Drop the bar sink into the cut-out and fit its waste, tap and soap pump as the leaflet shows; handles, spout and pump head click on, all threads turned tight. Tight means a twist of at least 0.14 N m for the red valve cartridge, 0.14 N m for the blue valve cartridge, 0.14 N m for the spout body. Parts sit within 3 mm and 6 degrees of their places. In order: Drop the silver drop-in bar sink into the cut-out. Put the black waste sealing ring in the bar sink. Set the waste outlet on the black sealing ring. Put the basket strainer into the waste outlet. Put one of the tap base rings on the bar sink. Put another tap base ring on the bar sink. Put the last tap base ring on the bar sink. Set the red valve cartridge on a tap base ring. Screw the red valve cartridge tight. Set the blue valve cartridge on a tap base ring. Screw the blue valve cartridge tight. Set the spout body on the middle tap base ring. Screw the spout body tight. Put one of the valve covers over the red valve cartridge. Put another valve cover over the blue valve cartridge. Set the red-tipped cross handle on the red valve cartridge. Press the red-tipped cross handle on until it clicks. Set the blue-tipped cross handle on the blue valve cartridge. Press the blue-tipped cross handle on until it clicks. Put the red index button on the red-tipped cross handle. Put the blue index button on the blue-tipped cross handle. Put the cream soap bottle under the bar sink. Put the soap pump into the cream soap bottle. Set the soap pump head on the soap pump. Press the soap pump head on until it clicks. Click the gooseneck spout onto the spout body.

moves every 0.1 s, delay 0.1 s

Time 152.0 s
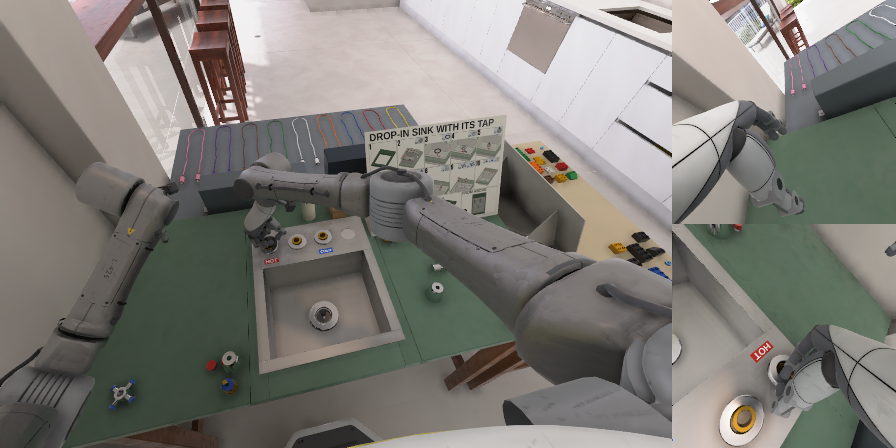C550 R456672377529595513416532456001t517537622i520561623m507548568r488547560e528589334 L394639368500600500552500415091t510502633i526395635m507395635r489457571e395624266 E488550

Rt500499500
Rt500499500i500501500
Rt500498500i500501500
Rt500496500i500504500
Rt500497500i500505500
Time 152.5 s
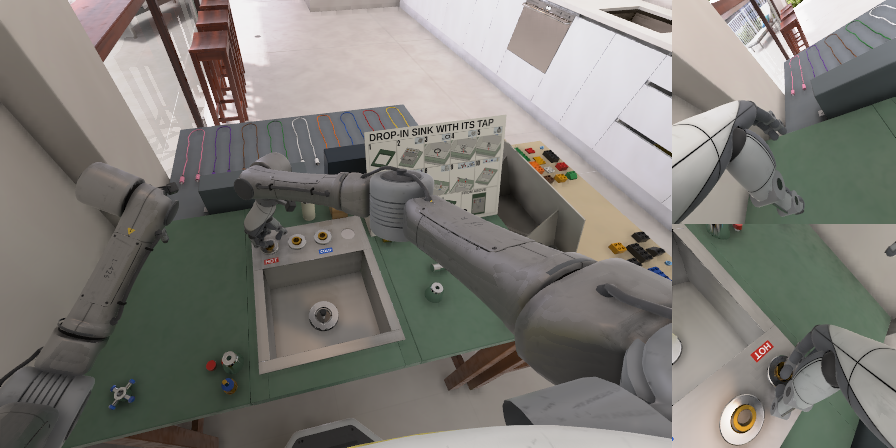C550 R456672377529595513416532456004t517535622i519562623m507548568r488547560e528589334 L394639368500600500552500415091t510502633i526395635m507395635r489457571e395624266 E488550

Ri500505500
hold
Ri499503501
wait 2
R502491499
R502482499m500500501e503490506
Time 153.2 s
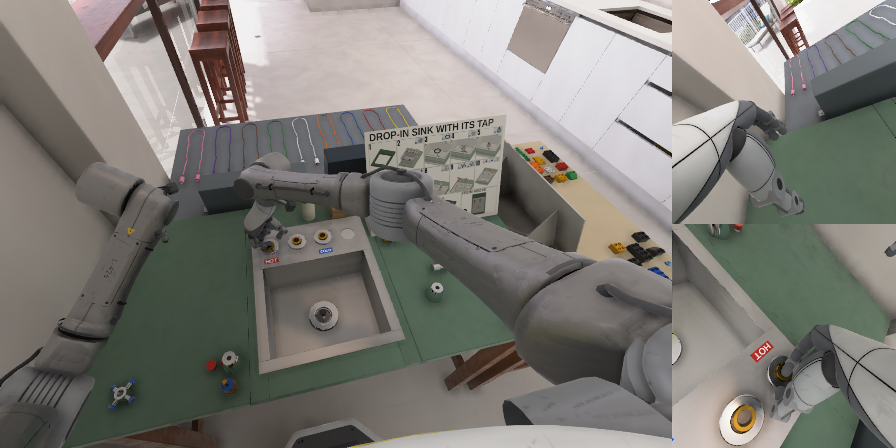C550 R456672377529595513416532456008t517533622i519567623m507548568r488547560e528589334 L393639368500600500552500415091t510502633i526395635m507395635r489457571e394624266 E488550

R501477499m500499505r500498504e504487507
R501479498m500498508r500499506
R501486498t500501500m500498508
Rm500500507r501499506
hold
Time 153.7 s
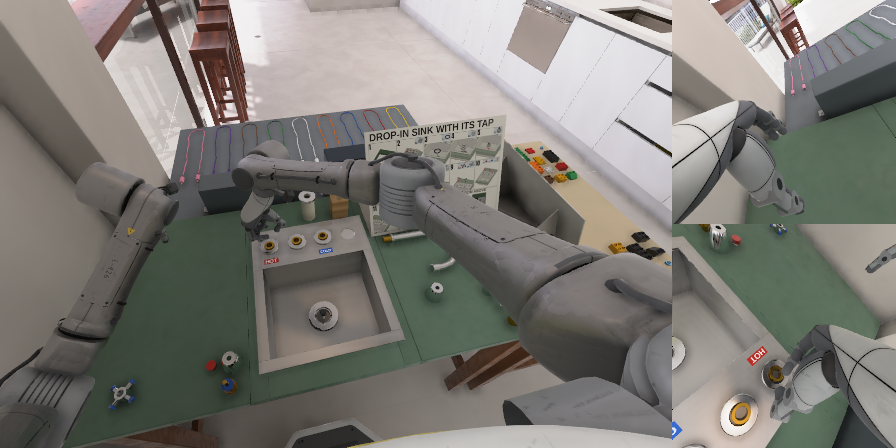C550 R456663377529595514416532456008t517533622i519568623m507546575r488545566e532584338 L393640368500600500552500415091t510502633i526395635m507395635r489457571e394624266 E488550

R502499499m500501503r501498504
hold
Rt499497503i499504504m499500505
Rt497485510i498519512m499504523
Rt494469512i501533512m497526545
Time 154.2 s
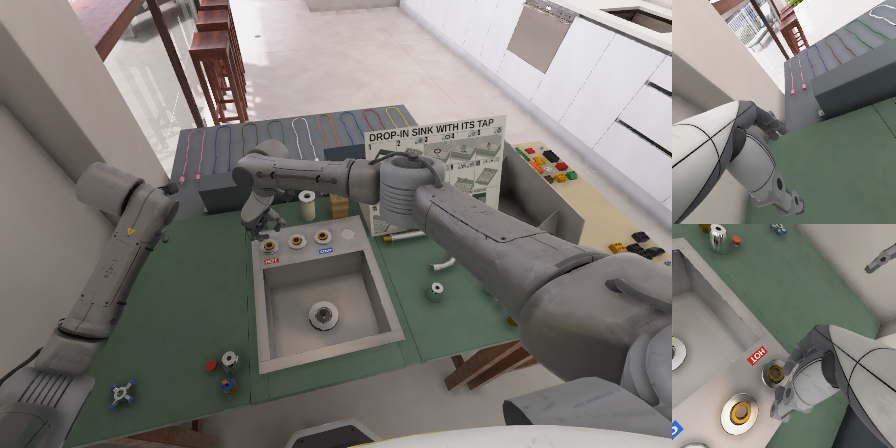C550 R456663377529595514416532456010t516532624i518571626m507547582r490543571e532584338 L393640368500600500552500415091t510502633i526395635m507395635r489457571e395624266 E488550

Rt493463508i506534507m499551549
Rt495470501i507522501m499560532r500500501
Ri506512499m503539511
Ri503505499m502521501
Ri502503499
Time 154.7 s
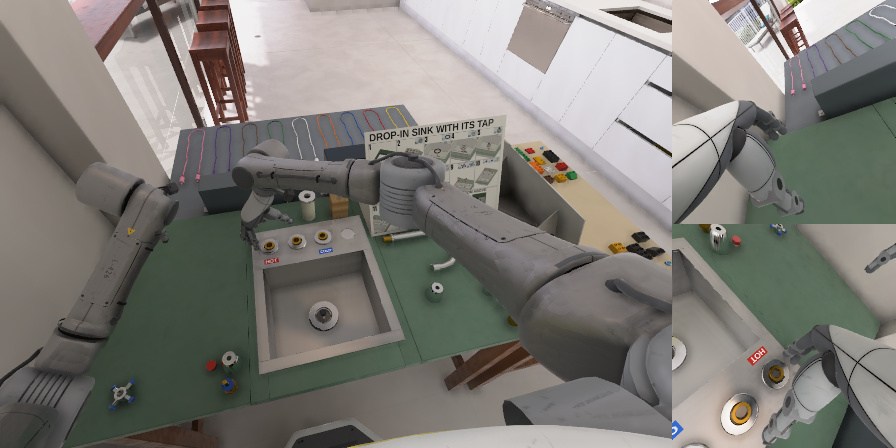C550 R456663377529595513416532456101t509491633i524610636m506607636r490543571e532584337 L393640368500600500552500415091t510502633i526395635m507395635r489457571e395624266 E488550

R502498498t500503501i501501500m500498500 L502498498t501497500i500502500m500501500
R505492497t501507500i500496500m500491499 L506493495t501493500i500506500m500505500
R511486495500501501500t502510501i500492501m500489500 L512489490t502490501i500509500m500508500
R526484490t502511500i500490500m500490500 L524494479t502489501i500510500m500511500
R541486485499502501500t502510500m500490500 L536504469500501501500t502489500i500510500m500511500
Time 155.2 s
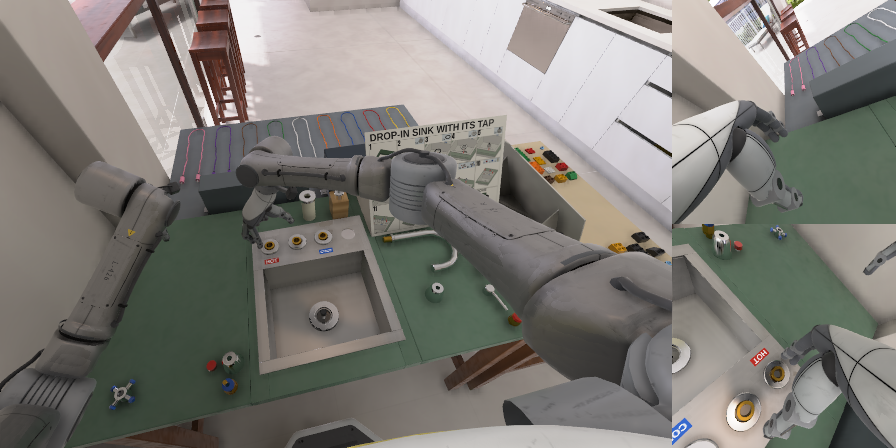C550 R459659376528595513416531457087t510499634i525603638m506602635r490543572e537584339 L397637365501600500552500415077t511494634i526403635m507401635r489457571e395625265 E488550

R550490481499502502500t501509500m500495500 L543512464500502501500t502490500i500511500m500511500
R552494480498503502500t501503500i500498499m500495500e560500501 L543515463500502500500t501491500i500511500m500511500
R552496480498504502500t500503500i500497500 L542517463499502500500t501491500i500511500m500511500
R551496481498504501500i500496500 L541518463499503500500t501491500i500511500m500511500
R551497481498504502500i500497500 L541518463499504500500t501491500i500511500m500511500e515514473
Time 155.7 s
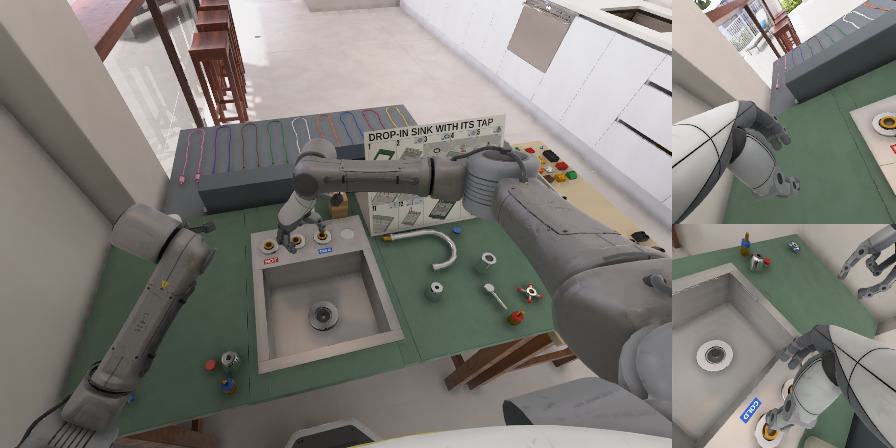C550 R484655366526596511412528461071t512508634i525598636m506593635r490543572e568583341 L418644347499600501549501413045t514480634i526419635m507418635r489457571e403635253 E488550

R552496481498505503500i500497500 L542518463500504499500t501491500i500511500m500511500e515513472
R552496480498506503500i500501500 L542518463500503499500t502491500i500511500m500512500e517512472
R552497480498506503500t500505500i500499500m500497500r500500499 L542518463499503500500t502490500i500511500m500512500
R551497481498507503500t500500499m501500500r499500500 L541518464499503500500t502490500i500506500m500506500
R551497481498507504500t500500499i500501500 L540519464t500497500
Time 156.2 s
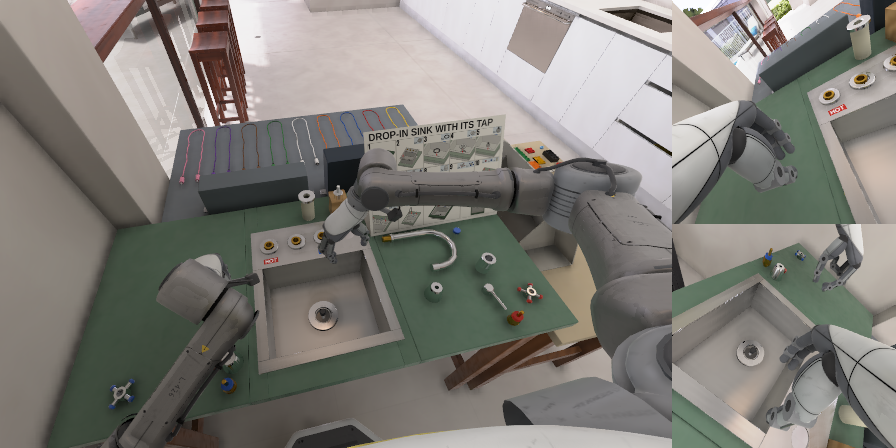C550 R511654357521598507408522469066t512511634i525595636m506591635r490543571e599582332 L439654328499600501544501410014t516466634i526436636m507436636r489457571e412642237 E488550

R551497480499507504500t500497500i500498500 L538522465500502499500t500497499i499504499m500504499r500500499
R551497480499507504500m500501500 L534525469t500501500i500501500m500502500r499500500e514504473
R550496480498508504500 L522525480499501500500r499500500
R551496481498508504500r501500500 L509522490t500494498i499502499m500502498r500500499
R550497481499507504500 L501513497t500499500i499500500m500499500r501500500
